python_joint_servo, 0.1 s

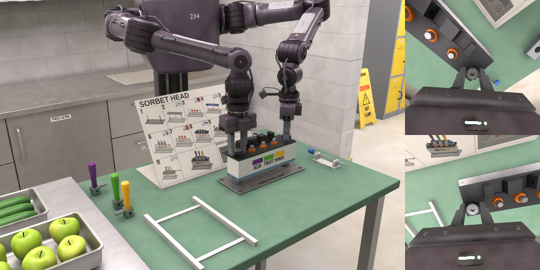R joints 89 0 -106 74 -74 4 156, 476 50 123, -1 0 -100, -14 99 0, 32. L joints 106 55 -127 112 -65 -1 -161, 421 263 123, 0 0 -100, -81 58 0, 30. Torso joints 853. Base. Camera 1497 -428 604, -88 31 -36, 34 94 -2
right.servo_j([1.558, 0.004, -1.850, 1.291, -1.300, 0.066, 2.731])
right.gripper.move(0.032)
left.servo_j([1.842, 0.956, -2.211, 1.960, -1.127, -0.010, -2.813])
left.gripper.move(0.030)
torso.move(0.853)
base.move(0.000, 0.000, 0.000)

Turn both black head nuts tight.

right.servo_j([1.559, 0.000, -1.850, 1.287, -1.301, 0.068, 2.727])
right.gripper.move(0.044)
left.servo_j([1.842, 0.956, -2.211, 1.958, -1.126, -0.009, -2.814])
left.gripper.move(0.044)
